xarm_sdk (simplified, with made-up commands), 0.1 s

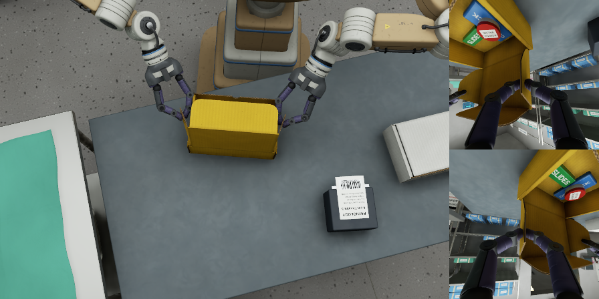R 451 -211 181, 69 40 -61, -51 86 -2, 0, tips 0 -8 145, 0 5 146. L 454 46 180, 68 -41 -60, 53 85 3, 0, tips 0 7 145, 0 -6 146. Base. Camera 808 -81 1280, -24 -2 -97, -6 100 0
right.set_servo_cartesian([451.2, -211.1, 180.6, -178.2, 52.6, -147.5])
right.set_gripper_position(0)
right.move_thumb(0.0, -7.7, 144.5)
right.move_index(0.0, 5.3, 145.7)
left.set_servo_cartesian([454.2, 46.5, 180.5, 177.4, 52.8, 145.7])
left.set_gripper_position(0)
left.move_thumb(0.0, 7.1, 144.8)
left.move_index(0.0, -6.1, 146.2)
base.move(0.0, 0.0, 0.0)

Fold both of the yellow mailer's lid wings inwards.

right.set_servo_cartesian([451.3, -208.0, 180.0, -177.8, 52.4, -146.5])
right.move_thumb(0.0, 9.6, 135.0)
right.move_index(0.0, -20.7, 129.7)
left.set_servo_cartesian([453.7, 43.3, 179.8, 176.9, 52.5, 144.7])
left.move_thumb(0.0, -10.4, 135.7)
left.move_index(0.0, 21.2, 129.5)
